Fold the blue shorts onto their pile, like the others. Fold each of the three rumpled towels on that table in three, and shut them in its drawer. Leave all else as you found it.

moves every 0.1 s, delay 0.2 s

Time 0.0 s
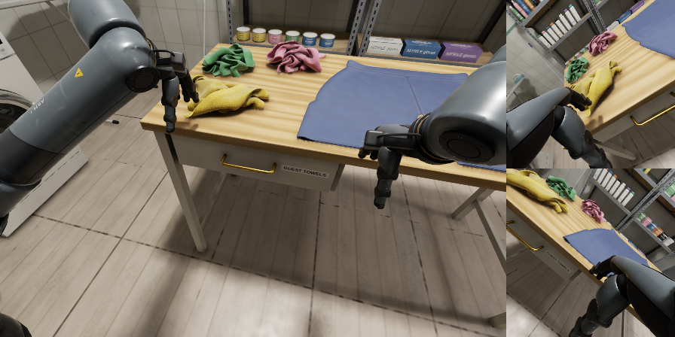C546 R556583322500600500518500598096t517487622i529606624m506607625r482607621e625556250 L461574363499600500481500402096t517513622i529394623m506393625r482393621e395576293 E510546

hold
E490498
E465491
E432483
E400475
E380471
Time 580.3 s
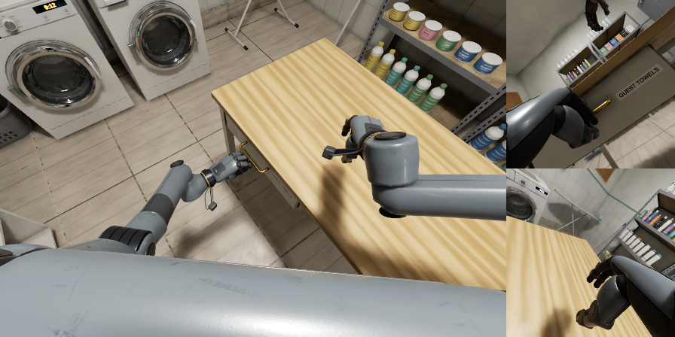C562 R560626330504599517526483595054t516511624i527582625m506582625r484582621e625547260 L496694355561567542445575462003t517463623i524443625m506443625r487443621e441618266 E505562

L496501498t500501500
Rt500498500i500502500m500503500r500503500 L489500493t500502500i500498500m500492502r500498500
L479499486m500497500
Rt500497500i500502500 L472497481t500503500i500497500m500502498r500496500
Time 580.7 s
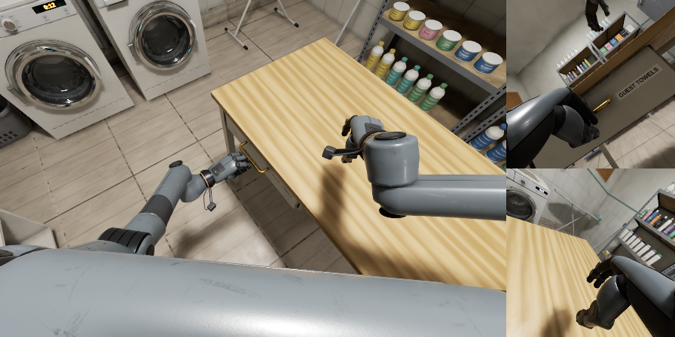C562 R559626330504599516526483595054t516511624i527582625m506582625r484582621e624547259 L494694354561567542445574462007t517464624i524443625m506437627r487443621e440618265 E505562

R498499500i500502500m500502500r500502500 L472495481499499501500t500504500i500497500
R499500500t500497500i500503500m500502500r500502500 L474493484499497501500i500497500r500497500e479501471
L477492487499496501500t500505500i500495500m500498499r500496500
Ri500502500m500502500r500502500 L479491488498496501500t500503500i500497500m500498499
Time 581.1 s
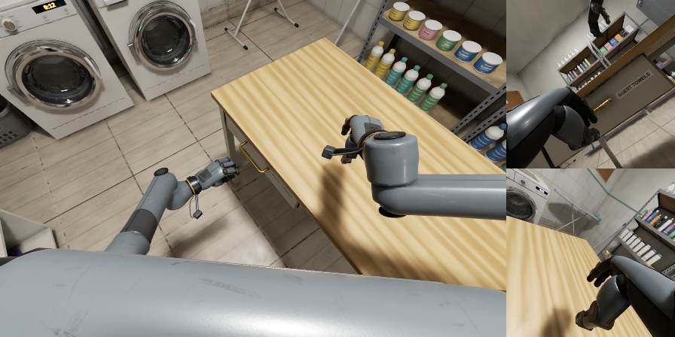C562 R559626330504599517526483595060t516509624i527584625m506585625r484585621e625547260 L483692347560568542444573461012t517467623i525440625m506438625r486439621e434620254 E505562

L481489489498497502500t500506500i501494500m500495500r499494500
Rt501498500i500502500m500502500r500502500 L482488490499497502500t500503500i500498500m500498500r500497500
R501499499 L484487492499496501500t500506500i501494500m500494500r499494500
Rt500498500m500502500 L485486493499496501500t500502500i500498500m500497500r500498500
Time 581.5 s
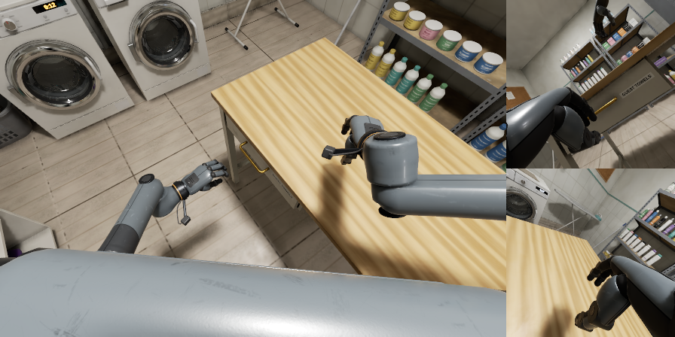C562 R559626330504599516526483595064t516507624i527587625m506587625r484587621e624547260 L473688342556571543445571456021t517472623i525435625m506434625r486434621e426620242 E505562

R500500500i500501500m500501500r500501500 L486486493499496502500t500507500i501493500m500493500r499493500
Rt500498500i500501500m500502500r500502500 L487485494499496502500t500502500i500498500m500498500r500498500
Rm500501500 L488484495499497501500t500507500i501493500m500493500r499493500e486492484
Rt500498500i500502500m500502500 L489484496499496501500t500502500i500498500m500498500r500498500e486492486
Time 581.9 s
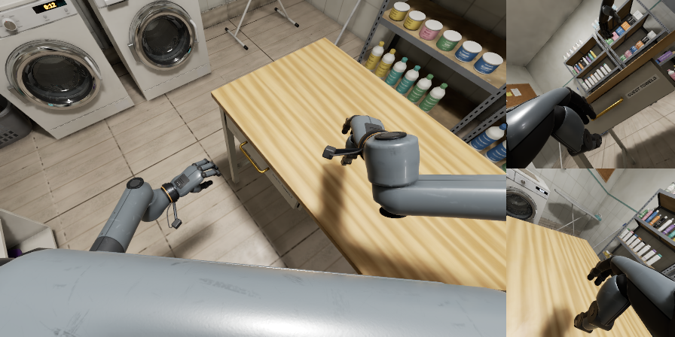C562 R560626330504599516526483595067t517505624i527588625m506589625r484588621e625547259 L467683339552573545446569452029t517476623i526431625m506430625r485430621e421618233 E505562

Rm500501500r500501500 L490485497499495502500t500507500i501493500m500493500r499493500
Rt500498500i500502500m500502500r500502500 L492485497498495502500t500502500i500498500m500499500r500499500
L493483497498495502500t500507500i501493500m500494500r499494500
Rt500498500i500502500m500502500r500502500 L492482497499494502500t500502500i500499500m500498500r500499500
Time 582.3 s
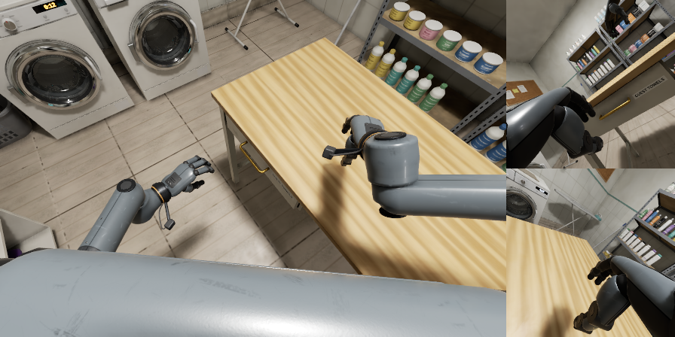C562 R560626330504599516526483595071t517503624i528590625m506590625r484590621e625547259 L462676337546575547447566446042t517482623i526424625m506424625r485423621e415614226 E505562

L493481497499494501500t500507500i501493500m500493500r499493500
Rt500498500i500502500m500502500r500501500 L494481498498494501500t500502500i500499500m500498500r500498500
Rm500501500r500501500 L494480498498494502500t500507500i501493500m500493500r499493500
Rt500498500i500502500m500502500r500502500 L495480498498495502500t500502500i500499500m500498500r500498500
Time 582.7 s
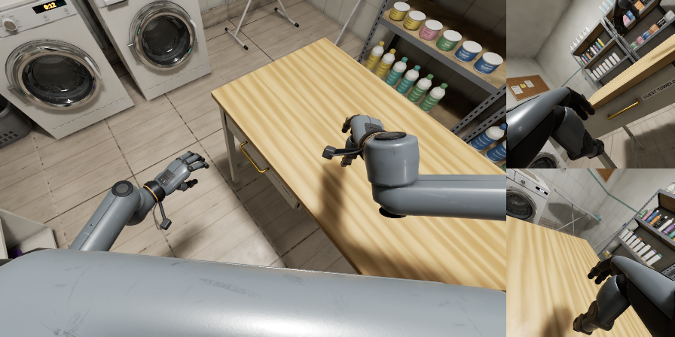C562 R559626330504599516526483595074t517501624i528592625m506592625r483592621e625547259 L458668335540578548451563440052t517487623i527419625m506419625r484419621e409609220 E505562

Rm500501500 L497479499499495501500t500507500i501493500m500493500r499493500
Rm500502500 L499478499499495500500t500502500i500499500m500499500r500499500
Rt500499500m500501500 L500478500499495500500t500507500i501494500m500494500r499494500
Ri500501500r500501500 L498481500499495502500t500502500i500498500m500499500r500499500
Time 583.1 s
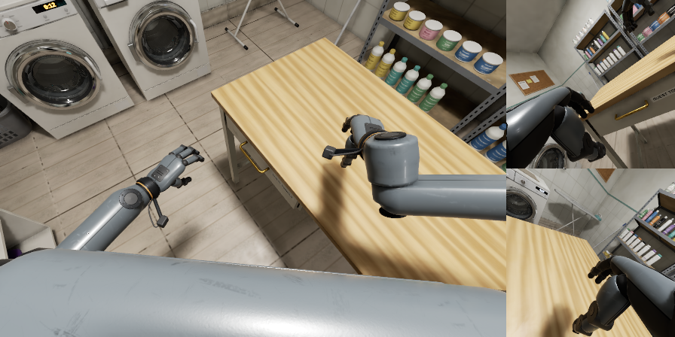C562 R560626330504599516526483595078t516499624i528594625m506594625r483594621e625547259 L456659334534581548454559434062t516492624i527414625m506413625r484413621e398601219 E505562

L498486500499496502500t500507500i501493500m500493500r499493500
L499491501499497501500t500506500i501494500m500494500r499494500
L499496501
hold
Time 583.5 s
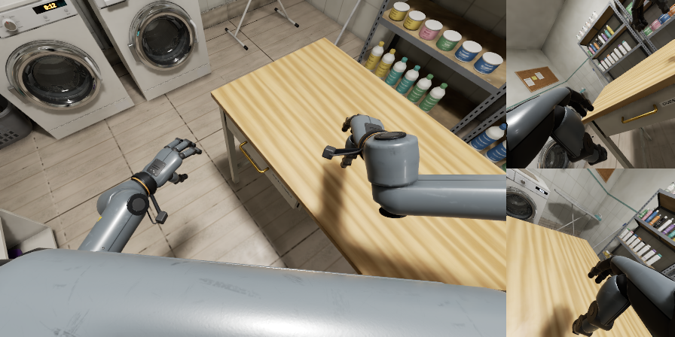C562 R559626330504599516526483595080t516499624i528595625m506595625r483595621e624547260 L455652335530582549458557430072t516497624i528409625m506409625r483409621e411606210 E505562

hold
hold
E496500
E479497
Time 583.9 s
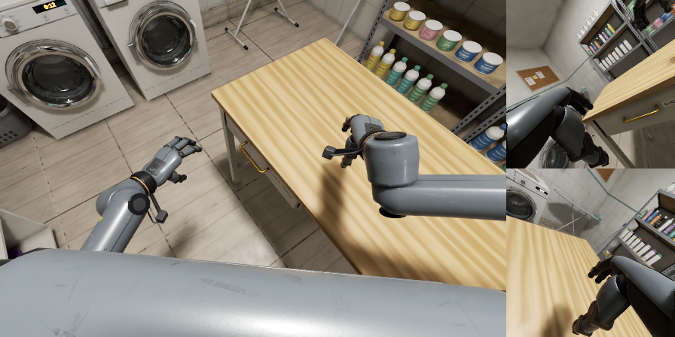C562 R559626330504599516526483595080t516499624i528595625m506595625r483595621e625547259 L455651335529582549458557429080t516502624i528405625m506405625r483405621e414607209 E505562

E452491
E421485
E392480
E368475
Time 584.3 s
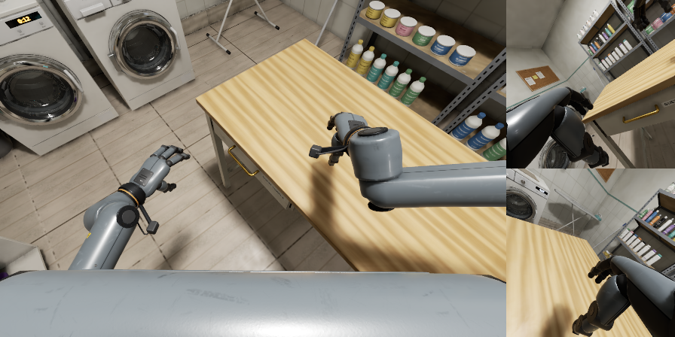C561 R548626336502599517514483597080t516499624i528595625m506595625r483595621e621547273 L443652328523582552467557425080t516502624i528405625m506405625r483405621e417608198 E498561

E350472
E341470
E340470
E347472
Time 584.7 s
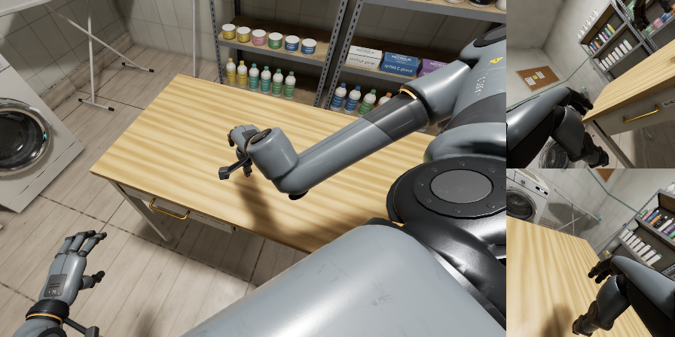C555 R483629344493599515459483590080t516499624i528595625m506595625r483595621e579549330 L400654281491582556513557419080t516502624i528405625m506405625r483405621e448610157 E465555

E363475
E385479
E414484
E447490
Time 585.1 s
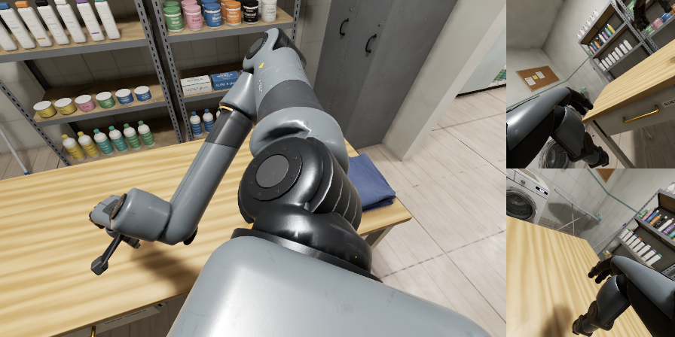C548 R418631309485599508413483547080t516499624i528595625m506595625r483595621e502552356 L390656208459582540559557443080t516502624i528405625m506405625r483405621e503612140 E428548

hold
hold
hold
hold
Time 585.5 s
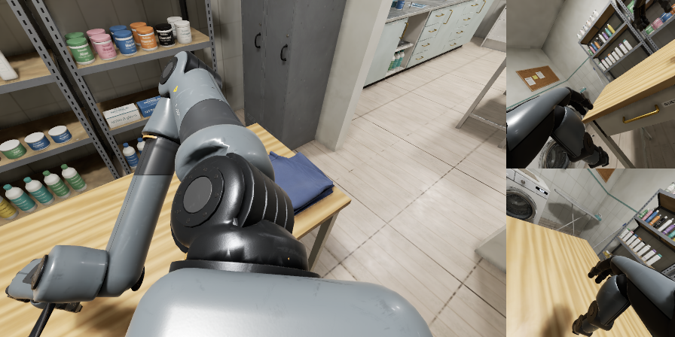C545 R401632287484599504405483525080t516499624i528595625m506595625r483595621e471553352 L398657182451582529571557459080t516502624i528405625m506405625r483405621e524613142 E414545

hold
hold
hold
hold
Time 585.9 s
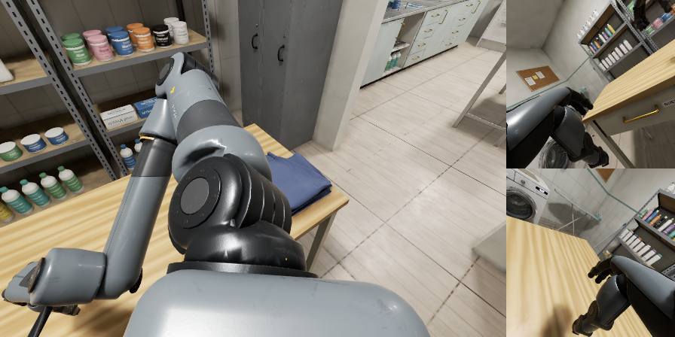C545 R401632286484599504405483524080t516499624i528595625m506595625r483595621e471553352 L398657182451582528571557459080t516502624i528405625m506405625r483405621e524613143 E414545

hold
hold
hold
hold
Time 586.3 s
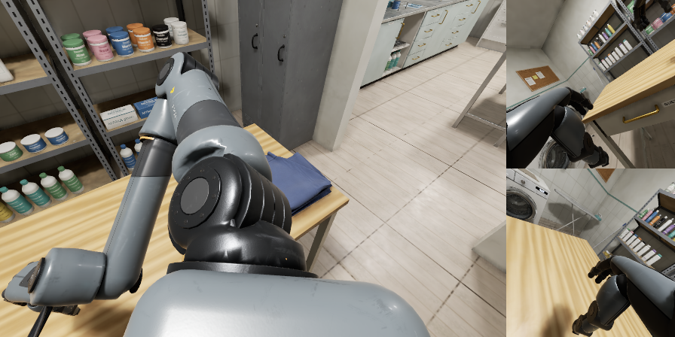C545 R401632286484599504405483524080t516499624i528595625m506595625r483595621e471553352 L398657182451582528571557459080t516502624i528405625m506405625r483405621e524613143 E414545

done
